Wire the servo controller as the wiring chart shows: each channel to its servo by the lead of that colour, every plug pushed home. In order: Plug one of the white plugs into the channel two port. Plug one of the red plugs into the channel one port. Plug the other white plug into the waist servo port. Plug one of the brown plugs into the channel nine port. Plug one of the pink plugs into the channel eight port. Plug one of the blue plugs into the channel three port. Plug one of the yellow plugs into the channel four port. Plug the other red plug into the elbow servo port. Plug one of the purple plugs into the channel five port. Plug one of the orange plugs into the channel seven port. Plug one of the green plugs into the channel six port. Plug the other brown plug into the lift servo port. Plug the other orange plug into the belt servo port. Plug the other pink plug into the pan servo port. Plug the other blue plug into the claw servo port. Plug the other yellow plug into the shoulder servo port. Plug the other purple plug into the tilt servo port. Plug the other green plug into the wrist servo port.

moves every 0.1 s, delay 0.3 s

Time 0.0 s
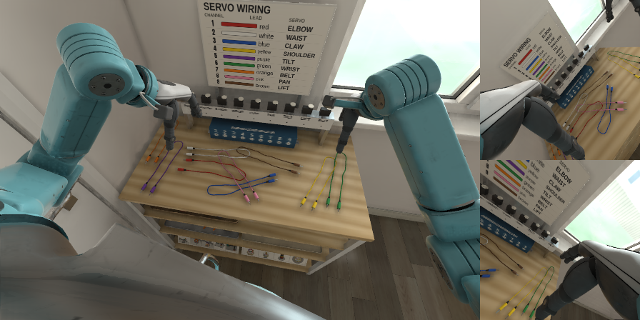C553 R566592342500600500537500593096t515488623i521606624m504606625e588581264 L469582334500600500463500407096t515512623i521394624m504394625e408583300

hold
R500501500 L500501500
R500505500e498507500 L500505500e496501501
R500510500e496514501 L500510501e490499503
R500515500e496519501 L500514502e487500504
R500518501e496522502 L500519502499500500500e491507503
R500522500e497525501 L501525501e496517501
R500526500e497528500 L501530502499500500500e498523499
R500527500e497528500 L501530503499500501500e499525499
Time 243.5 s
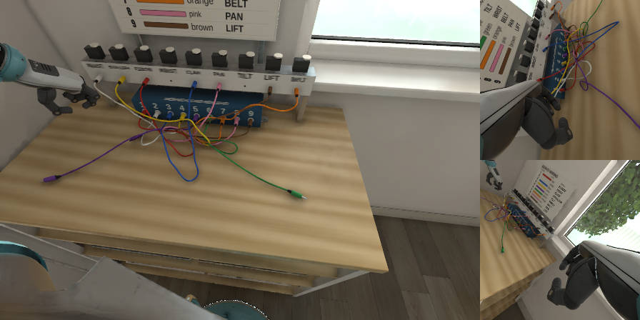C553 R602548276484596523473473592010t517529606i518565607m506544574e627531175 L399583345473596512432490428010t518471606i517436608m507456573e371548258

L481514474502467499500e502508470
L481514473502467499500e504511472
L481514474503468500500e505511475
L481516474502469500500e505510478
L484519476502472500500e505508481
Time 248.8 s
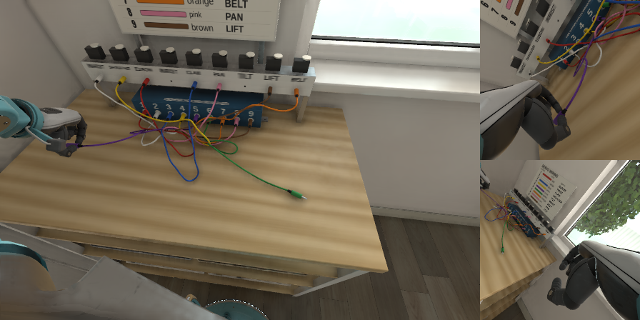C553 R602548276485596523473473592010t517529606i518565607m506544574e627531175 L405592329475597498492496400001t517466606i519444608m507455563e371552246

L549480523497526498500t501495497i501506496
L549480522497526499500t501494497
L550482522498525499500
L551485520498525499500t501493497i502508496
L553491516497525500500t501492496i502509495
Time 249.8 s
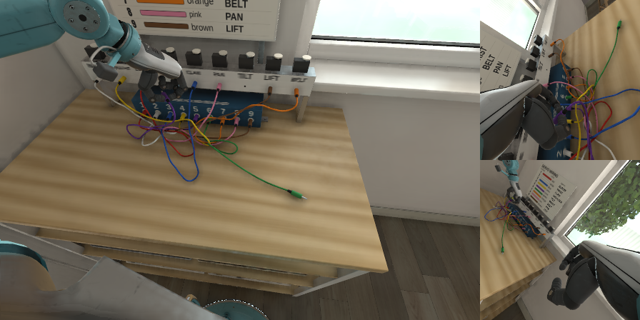C553 R602548276485596523473473592010t517529606i518565607m506544574e627532175 L463576352481598509412487454000t518465606i519445608m507455563e390528300

L557503507498524501500e551492530
L554504508498523501500
L544506512499519501500
L532510516500514501500
L519512521500508500500
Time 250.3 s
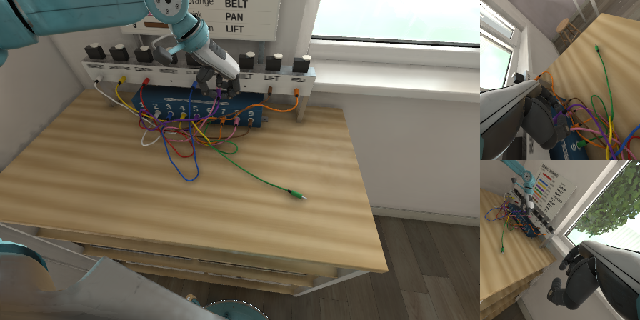C553 R602548276485596523473473592010t517529606i518565607m506544574e627531175 L494577357483598513401484498000t518465606i519445608m507455563e416524317

L509513522
L503511518
L501508512
L500504506
L500501503t501492497i502509495
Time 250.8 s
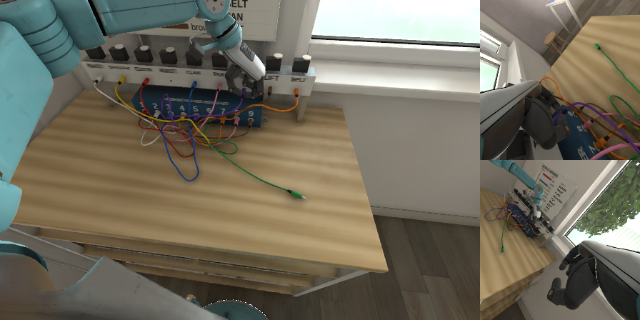C553 R602548276485596523473473592010t517529606i518565607m506544574e627531175 L503583366485598514402483511000t518465606i519445608m507455563e431529323

Lt501496498i501506496m500499499
hold
hold
hold
hold
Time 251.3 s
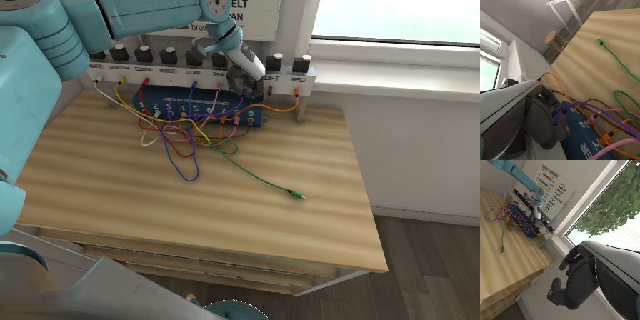C553 R602548276484596523473473592010t517529606i518565607m506544574e627531175 L504584368485598514402483511001t518465606i519444608m507455562e432530323

hold
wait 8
L500501501
L499502502
L500502503
L500501503
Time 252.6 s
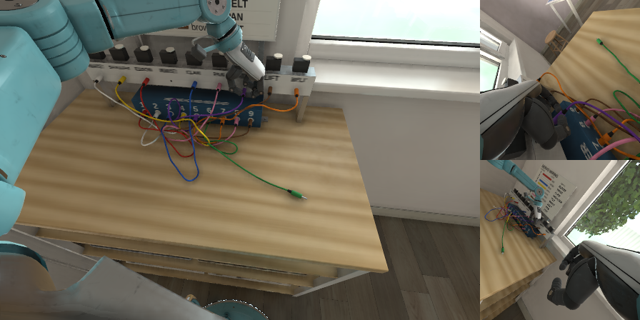C553 R602548276484596523473473592010t517529606i518565607m506544574e627531175 L503584368485598514402483511001t518465606i519444608m507454562e432530323

L501500503
L501500504
L500500504501500500500
L500500503502501500500
L500500502502501500500
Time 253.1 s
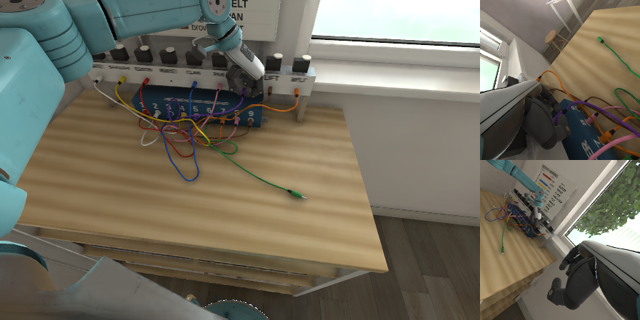C553 R602548276484596523473473592010t517529606i518565607m506544574e627531175 L503585370485598514402483511001t518465606i519444608m507454562e434531323

hold
Lt500495498i501508495m500501501
Lt500493497i502509494
Lt500492497i502510494
Lt501491496i502511493
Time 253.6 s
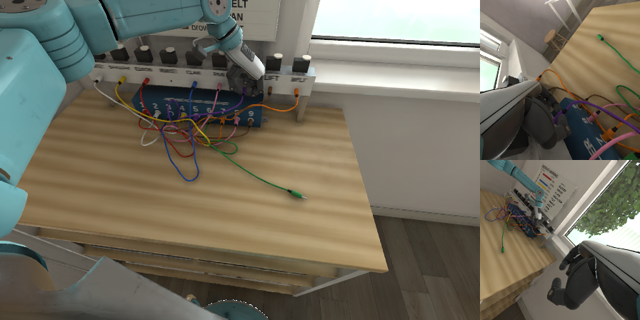C553 R602548276484596523473473592010t517529606i518565607m506544574e627531175 L504585371485597516402483512001t518465606i519444608m507455562e434531323

Lt501489495i503512492
Lt501491496i501511493
Li499509494
Lt501493497i501508495
L500500500t500496498i498505496m500499499
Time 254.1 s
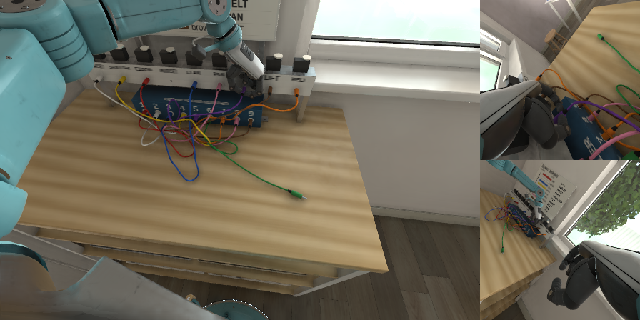C553 R602548276484596523473473592010t517529606i518565607m506544574e627531175 L503585371485597516402483512000t518466606i520445608m507455563e434531323

Lt500495498
hold
hold
Li502507496m500500501
L500499502502500500500t501491496i502510494m500501501
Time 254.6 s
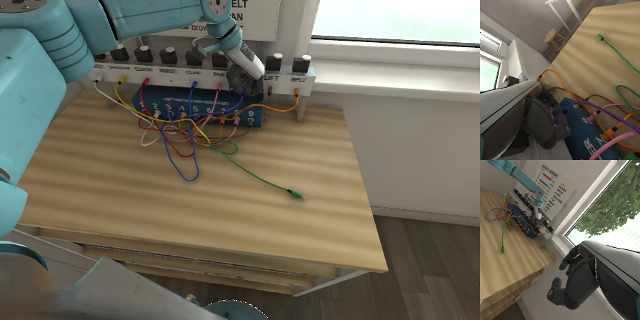C553 R602548276484596523473473592010t517529606i518565607m506544574e627531175 L503585371485597516402483512001t518466606i519444608m507454562e433531323

L500498503505501499500t502486493i503514490
L500498505506502499500t502483491i503517488
L499499507t502481489i504518486
L499499508i504519485
L499499509501500500500
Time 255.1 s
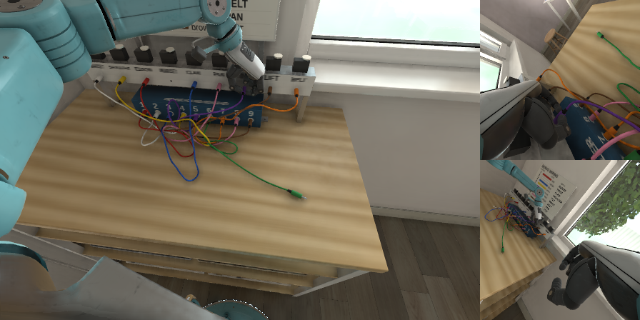C553 R602548276484596523473473592010t517529606i518565607m506544574e627531175 L504584372486597522402483513001t518465606i519444608m507455563e432530323

L499499510
L499500509
hold
hold
hold
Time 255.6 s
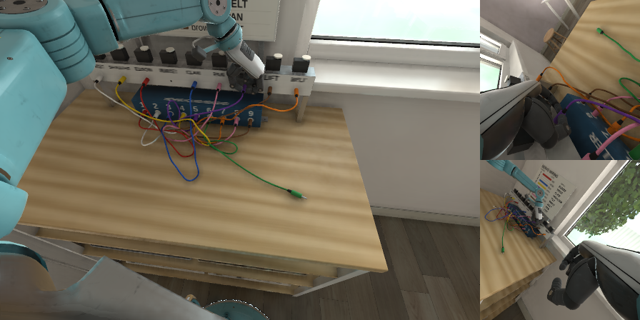C553 R602548276484596524473473592010t517529606i518565607m506544574e627532176 L504585374486596523403482514000t519465606i519444608m507455563e434531324

L499500503t500489495i502512493e500496500
L499500501500500500500t500499500i500501500
L499500500t500501500i500499500
L499499500t500502500i500498500
L499495496500501500500t500503500i500498500
L500489488500503500500t500503500i500498499
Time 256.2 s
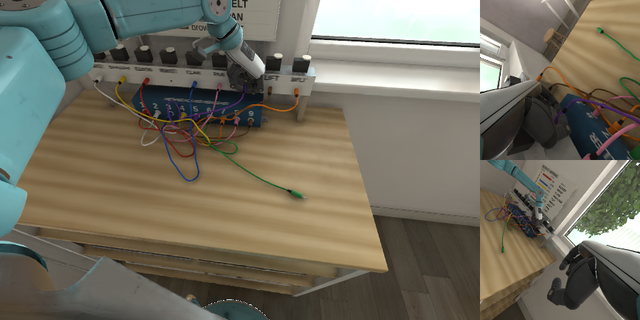C553 R602548276484596523473473592010t517529606i518565607m506544574e627531175 L504584374486596523403482514001t519465606i519444608m507455563e434530323

L501485473500510499500t499505500i499493499m500501504
L503485459500518498500t499503500m500500506
L504491448499525497500i499496500m500500506e480498495
L507498444499531497500m499500506e487502497
L511505447499534497500m499501505e497507500
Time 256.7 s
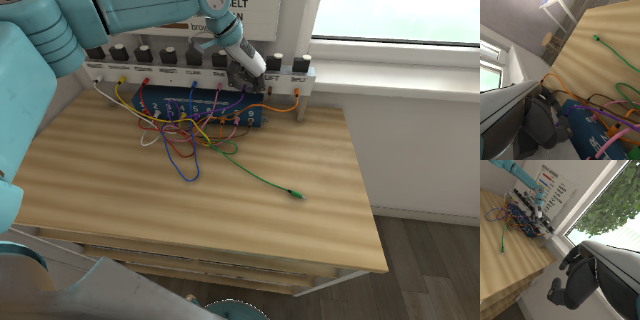C553 R602548276484596523473473592010t517529606i518565607m506544574e627531175 L504580366489596525404483524008t518470606i518438608m507456565e428528322

L515509454498534497500e508510503
L520513461497535497500m500500502e520513506
L523515466497535497500e529515507
L525517469497535498500m500500501e535515506
L525516471498535498500m500500501e540514505
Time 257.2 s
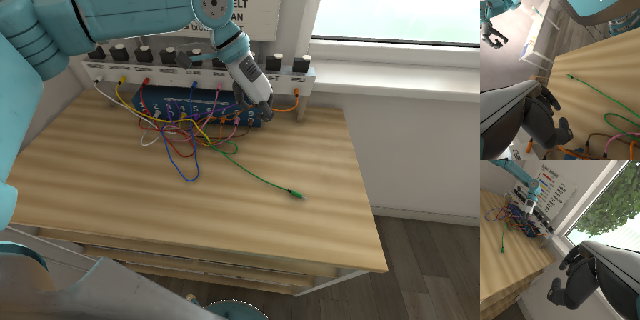C553 R602548276484596523473473592010t517529606i518565607m506544574e627532175 L511581340509597524432488572010t518471606i518435608m506457573e428531322

L524516471497535498500e543514503
L524516471497534498500e545513500
L524516471497534498500e547513496
L523517472497533499500e548513492
L520520474497529500500e543512490
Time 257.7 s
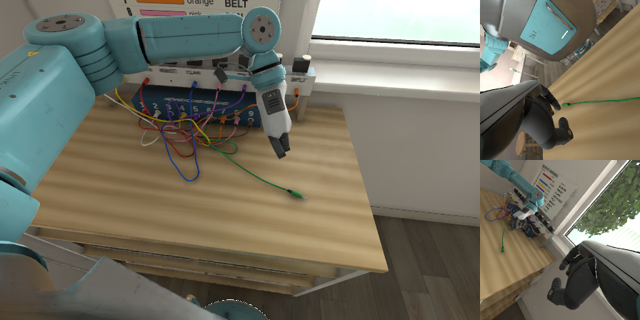C553 R602548276485596523473473592010t517529606i518565607m506544574e627531175 L523588324523597510483494598010t518471606i518435608m506457574e444537325

L516521477498524500500e536512489
L510518483499517500500e524510491
L505512489499510500500e514506494
L502507495
L501502499500501500500
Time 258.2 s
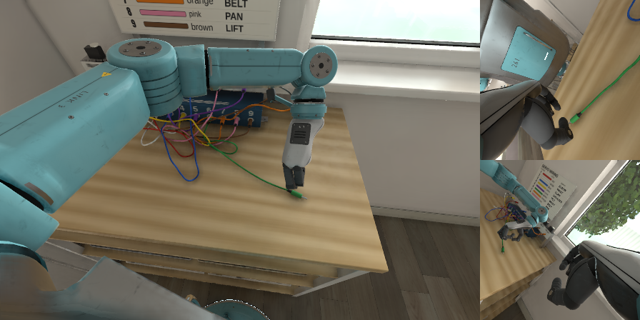C553 R602548276485596523473473592010t517529606i518565607m506544574e626531175 L535599308525596489541500591010t518471606i518435608m506457574e470545320

L500500500
hold
hold
hold
L499508501
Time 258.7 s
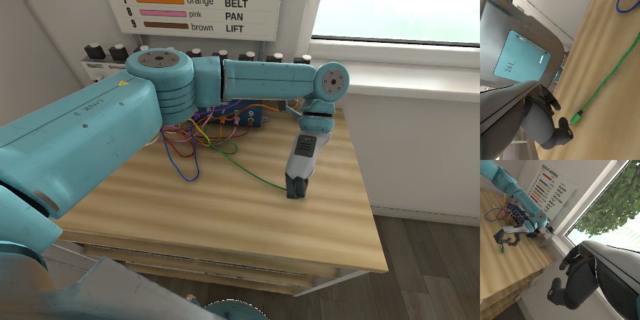C553 R602548276484596523473473592010t517529606i518565607m506544574e627531175 L536602306524596487547500588010t518471606i518435608m506457574e472546319

L499516501500501500500
L499521501
L499521500
L499516500
L500510500
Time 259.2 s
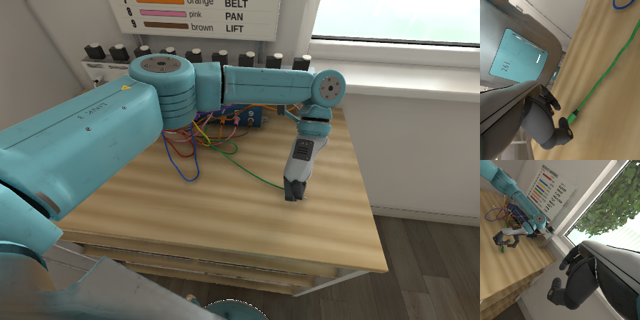C553 R602548276484596523473473592010t517529606i518565607m506544574e627531175 L536607307524596487548500588010t518471606i518435608m506457574e472549319

L501505500
hold
hold
hold
L499500500t500495500i501505500
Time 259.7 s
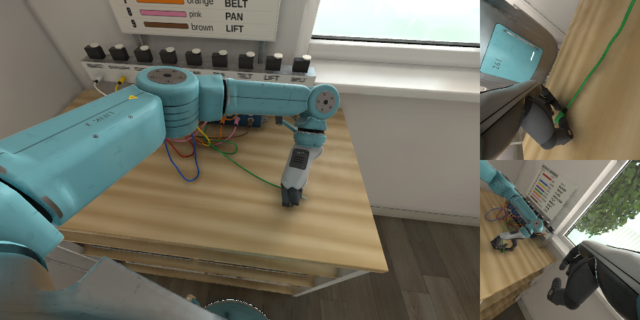C553 R602548276484596523473473592010t517529606i518565607m506544574e627531175 L536612307524596487548500588010t518471606i518435608m506457574e473552318

L498501501
L498501501i501505500
L498501501i500505500
Lt500499500i500505500
Lt500498500i500503500
L500500500t500498498i500503498m500500499
L500499500t501493496i502507496m500500497
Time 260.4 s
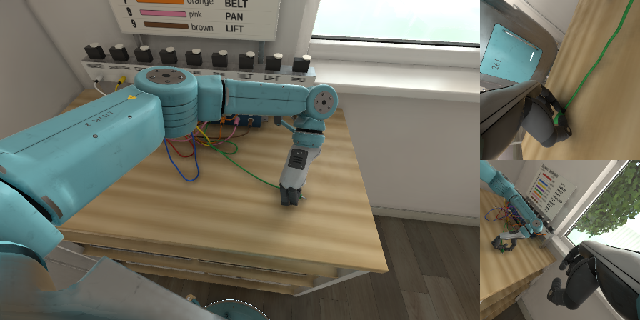C553 R602548276484596523473473592010t517529606i518565607m506544574e627531175 L535612307524596487548500588002t518466606i519441608m506457574e472552318

L500495500t501489494i502511493
L500489500t501492496i502509495m500500497
L500482500t500493497i501507497m500500497e498487503
L500478500t500495498i501506498m500500497
L500480500m500500497
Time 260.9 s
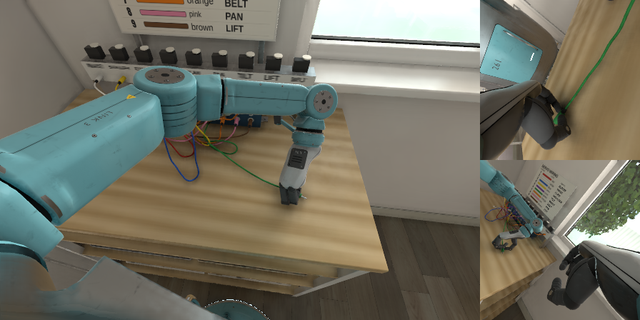C553 R602548276484596523473473592010t517529606i518565607m506544574e627531175 L535611307524596487548500588000t518465606i519444607m506457571e471551318

L500486500m500500497
L500493500m500500497
hold
Lm500500497
hold
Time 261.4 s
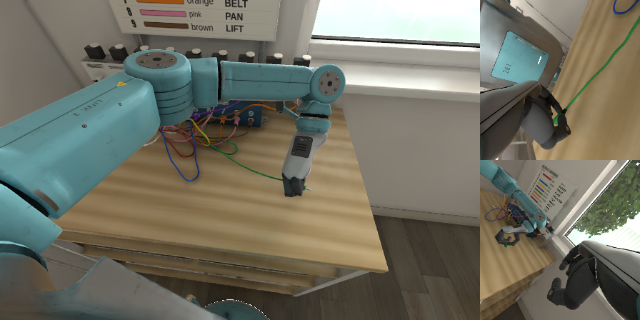C553 R602548276484596523473473592010t517529606i518565607m506544574e627531175 L535602307524596487547500588000t518465606i518444608m506457567e471546320

L499499501
L494496504501496500500m500499499
L487491509501490501500
L475483517501482502500
L466477523500476502500e448486512
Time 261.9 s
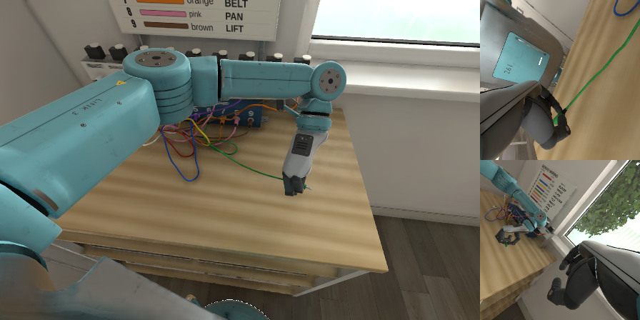C553 R602548276484596523473473592010t517529606i518565607m506544574e627531175 L534601307524596487547500588000t518465606i518444608m506456564e469546320

L460473526500472502500i501506496m500499500e441483509
L459472527500470503500t501493496i502507495e440483503
L458471528500469503500t501492496i502509495e442484498
L458471528499469503500t501490495i502510494e444485493
L457472529498470503500t501489495i502511493e450486490
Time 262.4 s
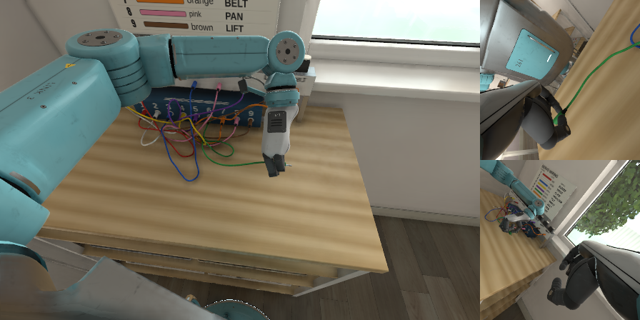C553 R602548276484596523473473592010t517529606i518565607m506544574e627531175 L521592317524597497514499599001t518465606i518444608m506455563e449540324

L457475529498470503500t501488494i502512492e454487487
L456481529499470503500
L454488531499470503500
L452495532498470503500
L452500533497470502500
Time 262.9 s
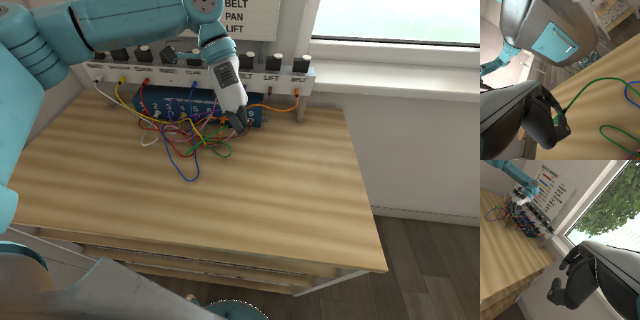C553 R602548276484596524473473592010t517529606i518565607m506544574e627531175 L495576334516598509453500588001t518465606i519444608m506455563e415532318

L452503533498470502500t501490495i502510494e470501481
L451504533498470502500t501494497i501507496m500500499e474499481
L452504533498471502500t500496498i499505497
L454505532497473502500
L465509531498479501500t501494498i500507496
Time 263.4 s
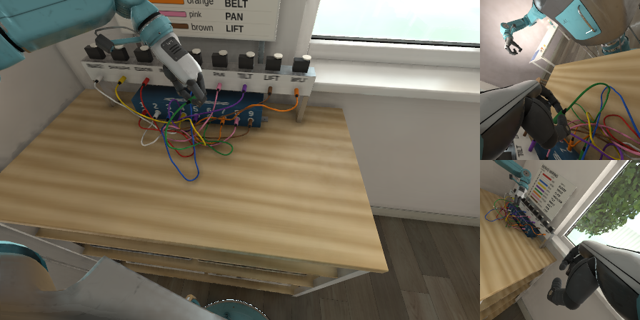C553 R602548275484596523473473592010t517529606i518565607m506544574e627531175 L469575351507599511413500550000t518465606i522444608m506455563e398532308

L477512530499485501500t501493497i501508495
L490515528500492501500t502491496i502509495m500500501
L499516525t501492496i501508495
L502513518t501491496i502509495
L502508511t501490495i502510494
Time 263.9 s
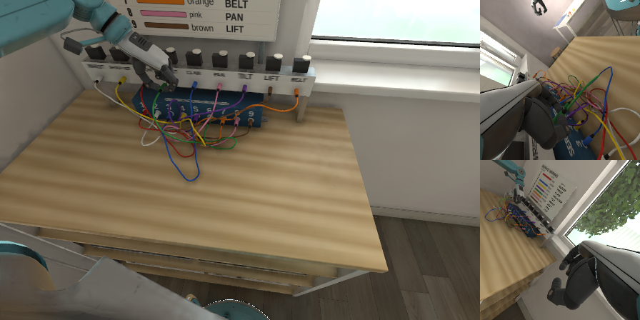C553 R602548276484596523473473592010t517529606i518565607m506544574e627531175 L450580367501600508401500512001t518465606i519444608m506455562e397535307

L501504506t501491495i502509494
Lt500495498i500506497m500500499
hold
Lt501495498i501505497
hold
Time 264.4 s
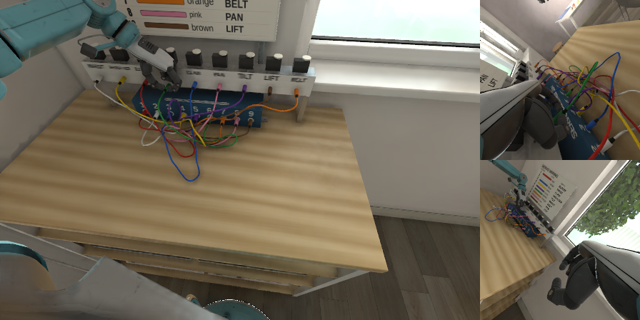C553 R602548276485596523473473592010t517529606i518565607m506544574e627531175 L450585375501600508401500512001t518465606i520444608m506455563e402536311

hold
L500500502
L500500504
L500500505
L500500504
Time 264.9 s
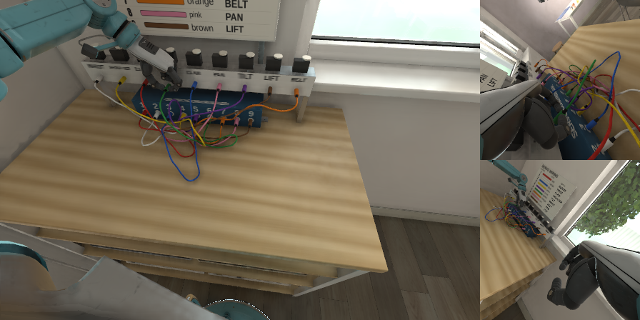C553 R602548276484596523473473592010t517529606i518565607m506544574e627532175 L450585375500600509401499512001t518465606i519444608m506455562e402536311

L500500504502500499500
L500501504503500499500
hold
L500500501501500500500
L500500501501500500500i500506496m500500501
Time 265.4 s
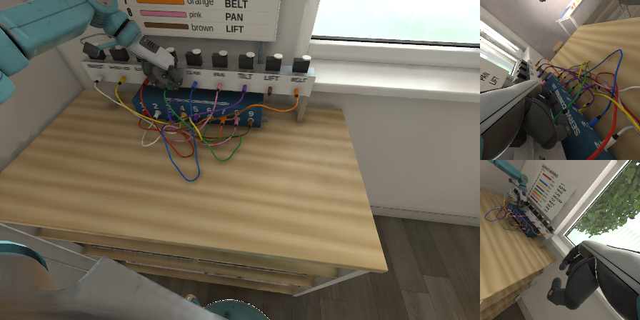C553 R602548276484596523473473592010t517529606i518565607m506544574e627532175 L450585377501600510401500512001t518465606i519444608m506455562e403537312

Lt501493497i501507495
Lt501492496i502508495
Lt501490496i502510494
L499500500501500500500t500492496i501509494
L500500500505501500500e494497497
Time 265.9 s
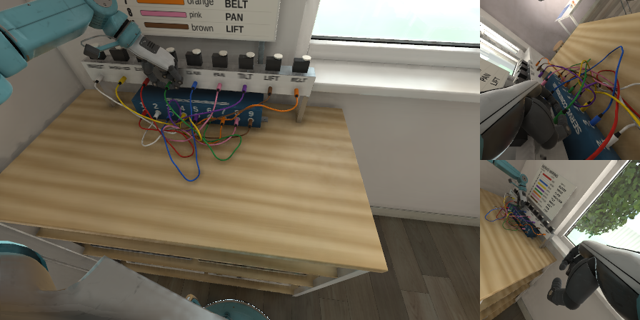C553 R602548276484596523473473592010t517529606i518565607m506544574e627531175 L450585377501599512401500512001t519465606i519444608m506455563e403537312

L499499501508502499500t501490495i502511493
L499499503507502499500t502487493i503513491
L499499504504501499500t502485492i503515490
L500499506t502483490i503516488
L499499508t502482489i504518487
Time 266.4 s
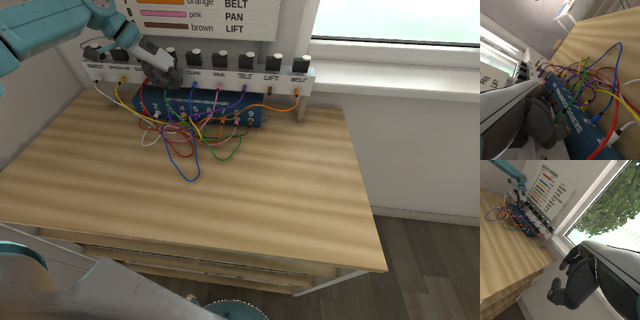C553 R602548276484596523473473592010t517529606i518565607m506544574e627531175 L450585378502598519401499514001t518465606i519444608m506455563e400536310

L499499509t502481488i504519486
L498499509
L498500509
hold
L498500505
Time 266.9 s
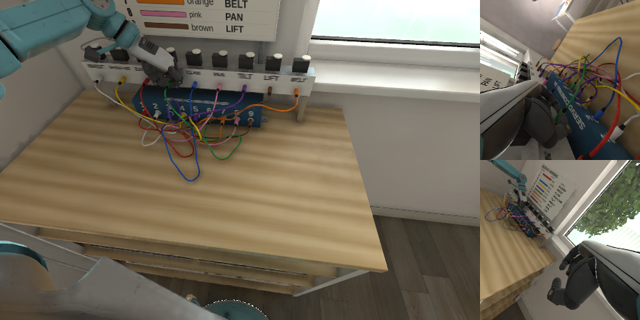C553 R602548276484596524473473592010t517529606i518565607m506544574e627532176 L450585380503598521401500515000t520464606i519444608m506455563e402537311

hold
hold
L499500503t500490495i502511493
L500500501500500500500t499500500i500501500
Lt500501500i500499500
L500499500t500502500i499498500
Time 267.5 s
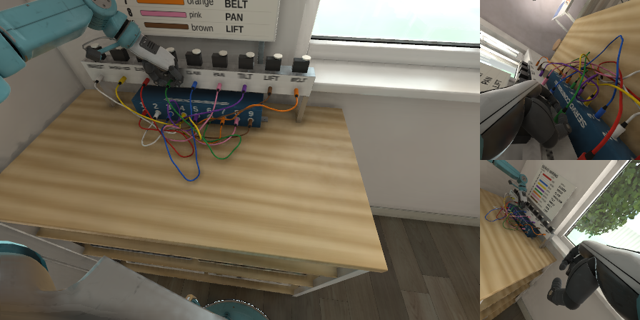C553 R602548276484596524473473592010t517529606i518565607m506544574e626532176 L450585381503598522401500515000t520464606i519443608m506455563e402537312

L499495496500499500500t500503501i499498500
L498488490500498500500t500504501i499498499
L496482477502495498500t499505500i499494499m500501504
L495481464504492497500t498503500m500500506
L493484453505488496500m500500506
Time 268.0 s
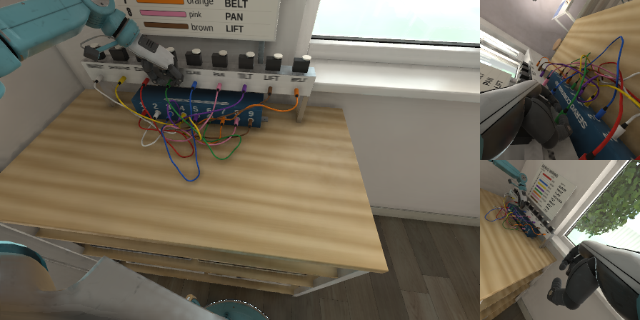C553 R602548276484596523473473592010t517529606i518565607m506544574e627531175 L450582379502598522401499514005t520468607i518441608m506455563e400536309

L493486449506485495500m500500506
L494481454508482495500t499500500m500501505
L495472463510479495500m500501504
L496461475511476495500
L497454484512474495500e490504478
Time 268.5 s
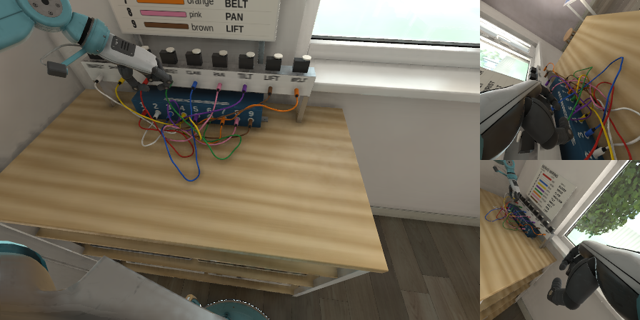C553 R602548276484596523473473592010t517529606i518565607m506544574e627531175 L447573357502594534401506490010t518471606i518435608m506456572e379536285

L497459486511476497500m500500501e494504487
L497470484509479498500e497503492
L497483485506486499500
L498494488504492500500
L499499493
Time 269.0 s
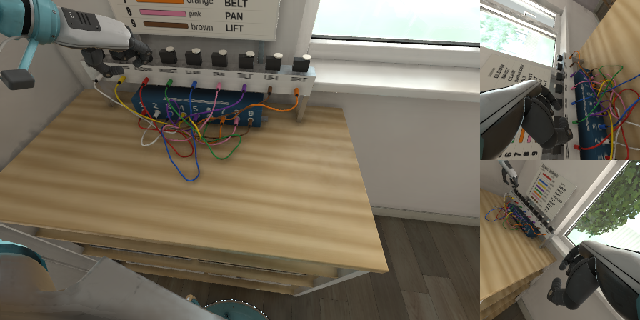C553 R602548276484596523473473592010t517529606i518565607m506544574e627531175 L444552346489585551414518451010t518470606i518435608m506456574e373538272

L499500497500499500500
hold
hold
hold
hold
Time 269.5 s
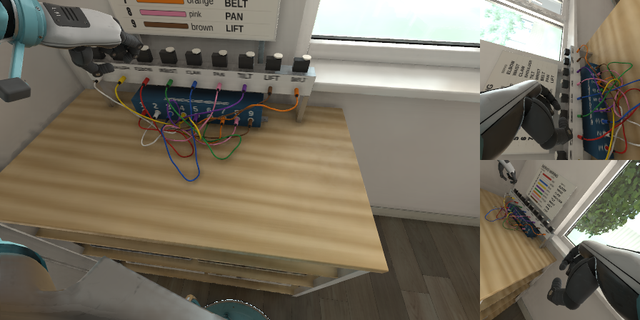C553 R602548276484596523473473592010t517529606i518565607m506544574e627531175 L443550343485583553418520446010t518470606i518435608m506456574e373538270

hold
hold
hold
hold
hold
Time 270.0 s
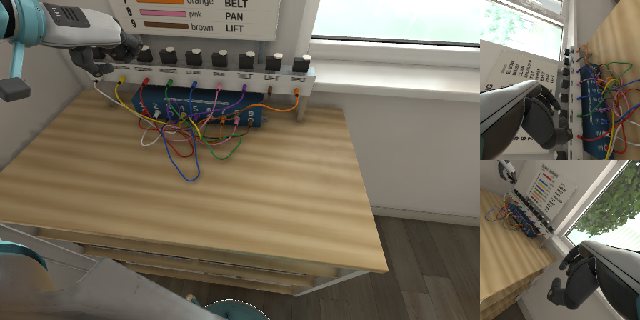C553 R602548276484596523473473592010t517529606i518565607m506544574e627531175 L443550343485584553418520446010t518470606i518435608m506456574e373538270

hold
hold
hold
hold
hold
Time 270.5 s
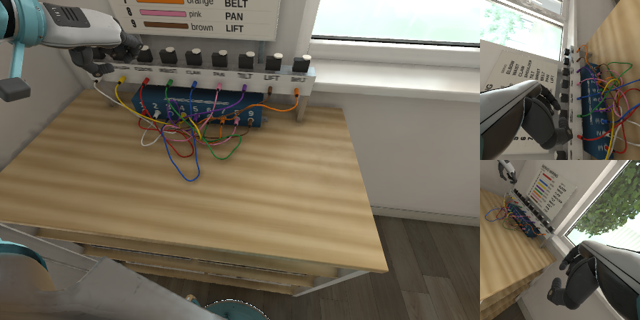C553 R602548276484596523473473592010t517529606i518565607m506544574e627531175 L443550343485584553418520446010t518470606i518435608m506456574e373538270

done
